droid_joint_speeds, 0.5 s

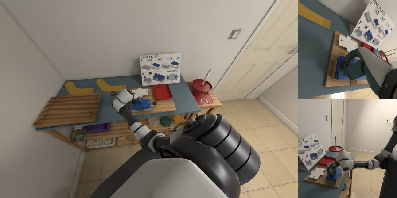R joints 20 -4 81 -34 -80 55, 519 -285 894, -1 0 -100, 58 -82 -1, 25, tips 15 27 124, 24 67 125, 6 67 125, -10 40 59, -21 40 54. Torso joints 440. Base. Head -41 50. Camera 51 -53 1539, 49 -42 -77, -65 -76 0

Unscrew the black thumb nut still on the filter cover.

[-0.12, 0.55, 0.34, 1.73, 0.17, -1.99, 0.90, 0.000, 0.010, -0.006, -0.001, -0.007, -0.001, 0.000, -0.004, -0.004, -0.002, 0.003, -0.004, -0.001, 0.004, -0.004, 0.000, 0.000, 0.000, 0.000, 0.00, 0.00]
